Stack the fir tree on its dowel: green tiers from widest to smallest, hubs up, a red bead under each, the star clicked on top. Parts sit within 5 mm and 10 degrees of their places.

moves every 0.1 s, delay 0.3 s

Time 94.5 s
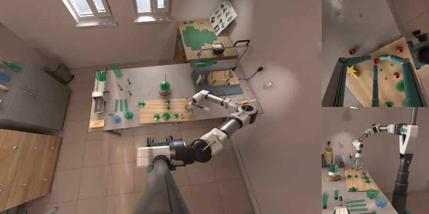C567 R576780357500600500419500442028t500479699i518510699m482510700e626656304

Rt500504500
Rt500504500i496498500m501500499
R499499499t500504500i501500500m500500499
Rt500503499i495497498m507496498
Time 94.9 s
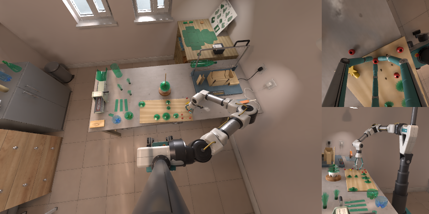C567 R576780357500600500419500442018t500484699i514508699m488507700e626656304

Rt500506497i490495496m513492495
Rt500508496i484492494m518489493
Rt500509497m516491494
Ri486494495
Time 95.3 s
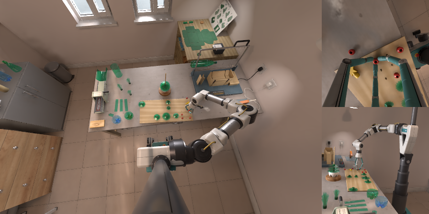C567 R576780357500600500419500442015t500487699i513507699m488507700e626656304

Ri486495495
hold
hold
R499487499
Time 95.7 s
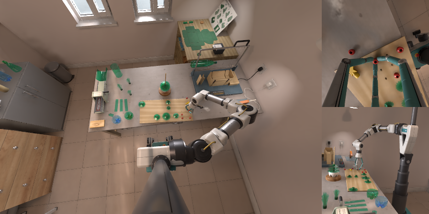C567 R576780357500600500419500442013t500488698i512506699m488506700e626656304

R498474500
R493457505
R487448511e502482498
R477444520e494481510
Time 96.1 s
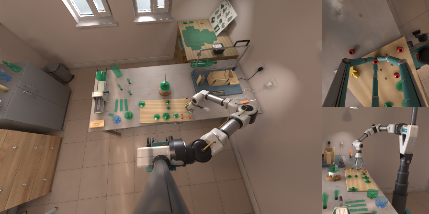C567 R576779357500600500419500442013t500488699i512506699m488506700e627655303

R470446528i486496495m516492494e487481520
R465448532e482483527
R463449534e478483529
R463449534e476482529
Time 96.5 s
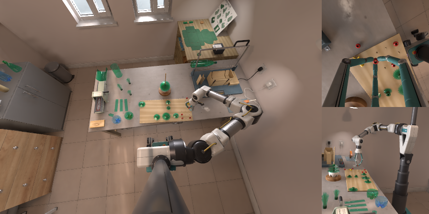C567 R571762362500600500419500442013t500488698i512506699m488506700e626649305

R463450534
R463450535
R463450535
R463450534
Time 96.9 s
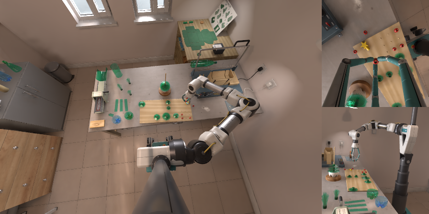C567 R560745373500600500419500442013t500488698i511507699m488506700e618642315

R463449534
R463450534
R463450534
R462450534
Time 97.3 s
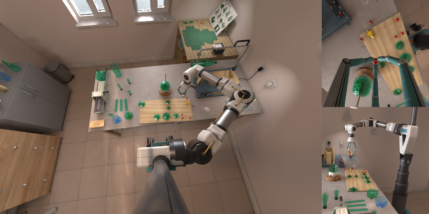C567 R548728385500600500419500442013t500488698i511507699m488506700e607636325

R462450534t500507498i485496495m517493494
R462450534e453481522
R462452535
R459458538
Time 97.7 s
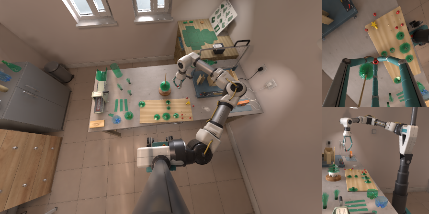C567 R536712397500600499419500442013t500488698i511507699m488507700e594630333

R457467540
R457481540
R461494536
R472509525
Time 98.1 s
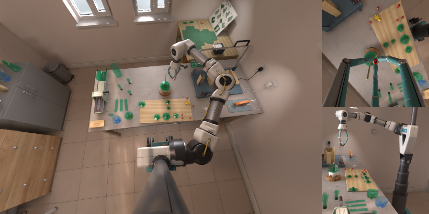C567 R523697410500600499419499442013t500488698i511507699m488507700e575625341

R484517514
R494516505
hold
hold
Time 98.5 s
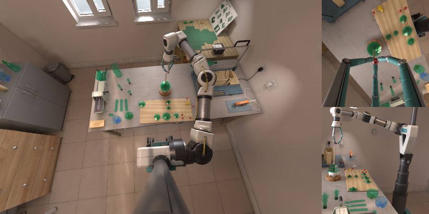C567 R512696421500600499419499442013t500488698i511507699m488507700e558629345

hold
hold
R499500499
R499503499
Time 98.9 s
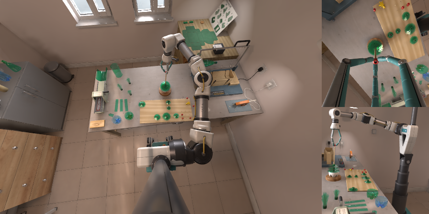C567 R511699423500600500419500442013t500488698i511507699m488507700e558630346

R499505498
R499506498
R499506498
R499506498
R499505499
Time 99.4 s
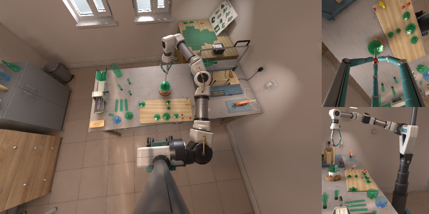C567 R511701423500600500419500442013t500488698i511507699m488507700e558631346

hold
hold
R499499498t499506498m518493493
hold
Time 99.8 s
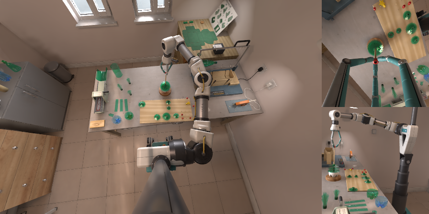C567 R511703423500600500419500442013t500488698i511507699m488507700e558632346

hold
R500509498503500501500t499505499i486497496m517493494
R500519497505500503500t499504499i488497496m516494494
R501532496508500505500t499503499m515495495
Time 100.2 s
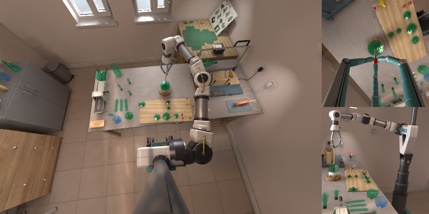C567 R511703423500600500419500442013t500488698i511507699m488507700e558632346

R501539496510500507500t499503499i489497496m514495495
R501543495511500507500
R501543495511500507500i490498497m513496495
R501544494511500507500
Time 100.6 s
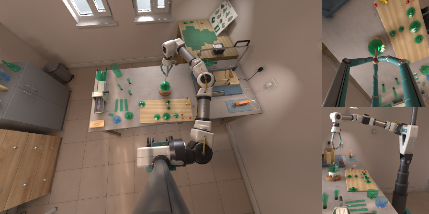C567 R511710423496600506419501442014t500488699i512507699m489507700e568635345

R501545495510500507500
R500545496507500506500e519521495
R500544497504500504500e509521498
R499539498t499503499i491498497e501521501
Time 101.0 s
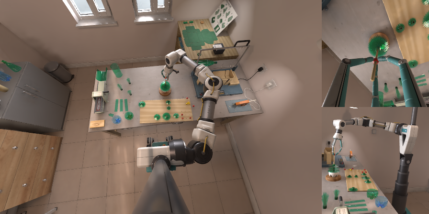C567 R511725423489598519418502442014t500488699i512507699m488507700e580641342

R499531498m513495496
R499519498i492498498
Rt500502500i494499499m510496497
R499500498t500501500i498500500m503499499
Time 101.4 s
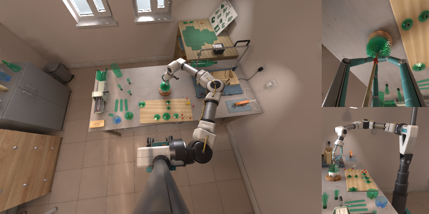C567 R511740422484596524418501442014t500487699i511507699m488507700e581647342

R499497498t500499500i501500500m499500500
Ri501501500m499501500
R499497499t500498500i502501500m499501500
Rt500498500i502502500m499501500
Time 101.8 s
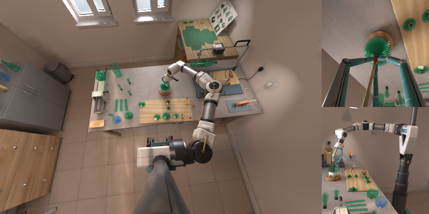C567 R511743422484596524418501442016t500486699i512507699m487508700e581648342

Rt500494500i505503500m495503499
hold
Rt500496500i504502500
R499498499t500498500
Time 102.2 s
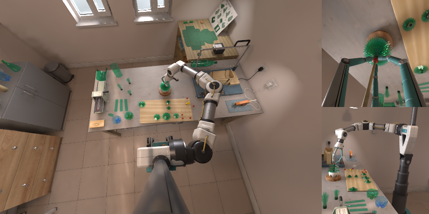C567 R511742422484596524418501442022t500483699i515509699m485509700e581648342

R499491496
R499482492
R500479476
R502483458
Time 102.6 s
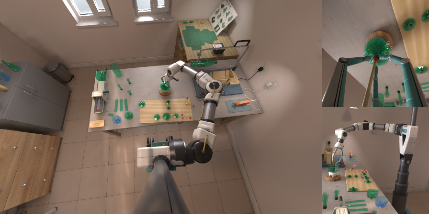C567 R511742422484596524418501442030t500479699i518511699m481511699e581648342

R502496442498500498500
R502506435496500497500
R501516433494500496500
R500522435493500495500e509498495
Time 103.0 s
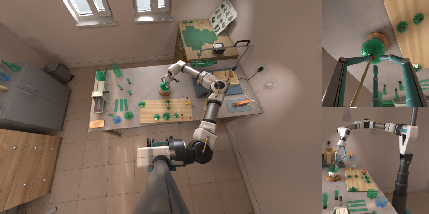C567 R512737411484596524418501442031t500479699i518511699m481511699e589642338

R500525435492500495500e506501497
R500526435491500494500e502501499
R500526435491500495500
R499527434492500495500
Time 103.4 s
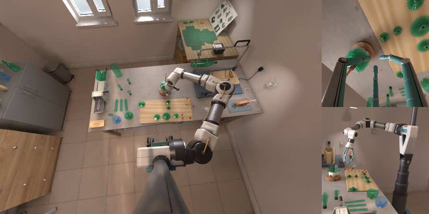C567 R512744389489598517418501442031t500479699i518511699m481511699e592641336

R499526435492500495500
R499526435492500494500
R500528437493500495500e494512504
R500531441494500496500e494515504
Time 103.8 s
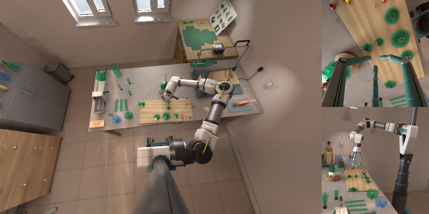C567 R513753367495600508418501442031t500479699i518511699m481511699e592643336

R500530450e495516503
R500527462e497516502
R500518477e498511501
hold
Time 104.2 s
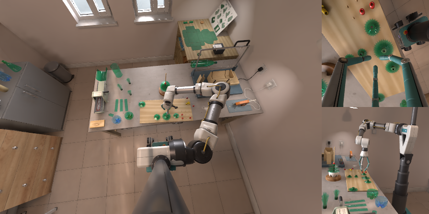C567 R513764347500600501418501442031t500479699i518511699m481511699e590648338

R499502495
R499499498
hold
hold
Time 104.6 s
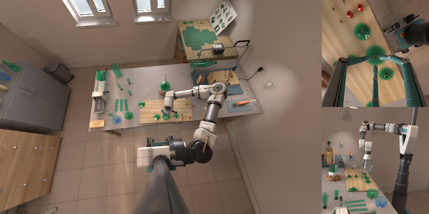C567 R513768341500600501418500442031t500479699i518511699m481511699e589650339

hold
R499506499
R499513499
R499519499
R499520500
R499519500
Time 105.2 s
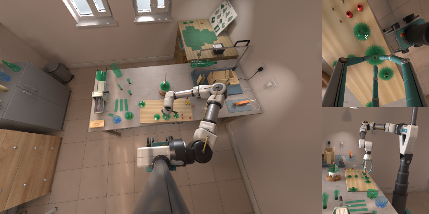C567 R513769341500600500418500442031t500479699i518511699m481511699e589651339

R499516499
R499510499500500500500
hold
hold
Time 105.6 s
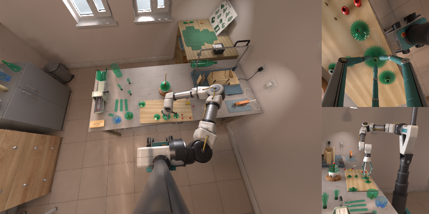C567 R513776341500600500418500442031t500479699i518511699m481511699e587655340

Rt500502500i499499500m502498500
Rt500504500i497498500m504497500
hold
Rt500504500i497498500m504498500
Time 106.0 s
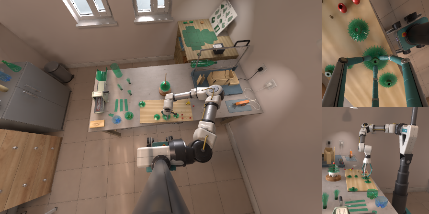C567 R513778341500600500418500442031t500479699i518511699m481511699e587656340

Rt500504500i497498500m504498500
Rt500504500i497498500m504498500
Rt500499500i501500500m504497500
Rt500501500i499499500m502499500
Rt500505498i494496498m506496497
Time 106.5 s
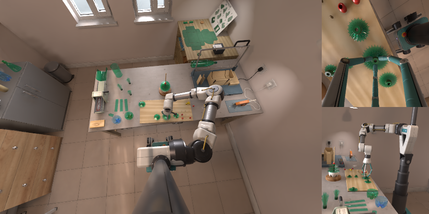C567 R513778341500600500418500442020t500484700i515509700m486508700e587656340

Rt500510497i489494496m509495496
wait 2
R499489499i490494497m509495497e503492499
R499476500i490493497e505484498
R499459505m510494497e509474496
R499448511i489493496e511470494
R498443522t500509497m510494496
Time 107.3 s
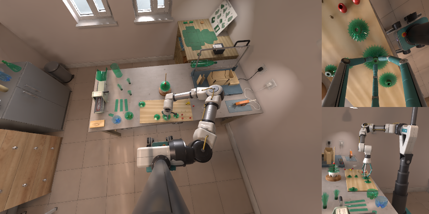C567 R513777341500600500418500442018t500485699i514508699m488507699e587654340

R497443531
R497444537i488492496
R497445539i488492495m510493496
R497445540m511493496
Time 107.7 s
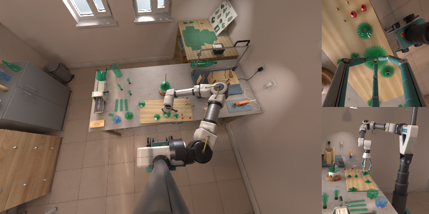C567 R513760346500600500418500442017t500485699i514508699m488507699e591644338

R497445540t500510497i487492495e501476496
R497445540
R497445540i487491495m512493495
R497445540
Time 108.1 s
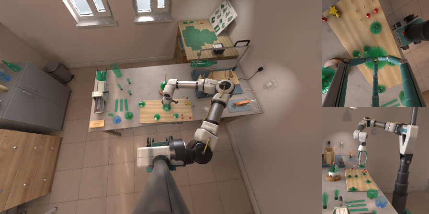C567 R512742359500600500418500442017t500485699i514508699m488507699e592636336

R497446540
R497445540
R497445540
R497446540
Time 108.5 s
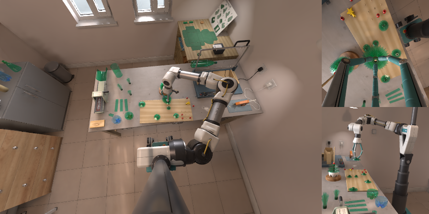C567 R512724373500600500418500442017t500485699i514508699m488507699e589629336

R497448542
R497454547
R496462553e464491511
R496474559
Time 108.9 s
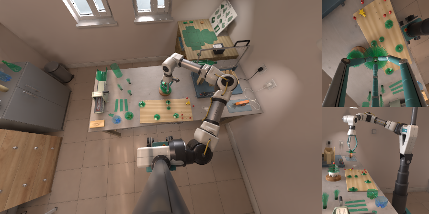C567 R511706387500600500418500442017t500485699i514508699m488507699e583624337

R495485562
R496496558
R497504551
R498513534
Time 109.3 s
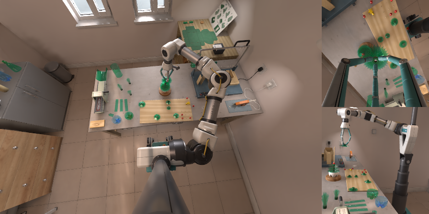C567 R511694406500600499418499442017t500485699i514508699m488507699e570622342

R499519518
R500516506
hold
hold
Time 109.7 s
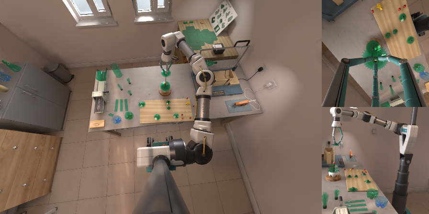C567 R510696421500600499418499442017t500485699i514508699m488507699e557628345

Ri486490494m511492495
hold
hold
R499500499
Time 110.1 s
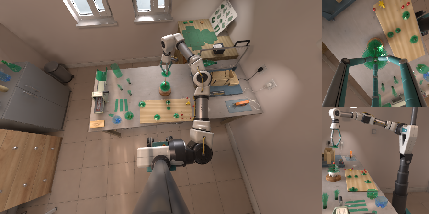C567 R511700423500600500418500442017t500485699i514508699m488507699e557630346

R499502499
R499505499
R499506498
R499506498
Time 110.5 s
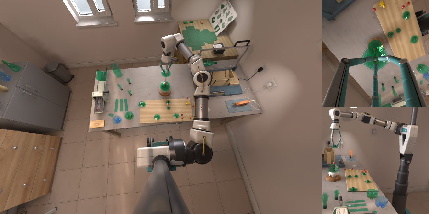C567 R511700423500600500418500442017t500485699i514508699m488507699e557630346

R499506498
R499505498
hold
hold
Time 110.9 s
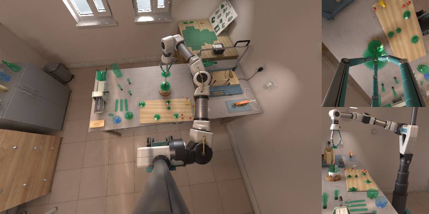C567 R510702423500600500418500442017t500485699i514508699m488507699e557631346

hold
hold
R499509499
R499520499
R499533498t501511497m511493496
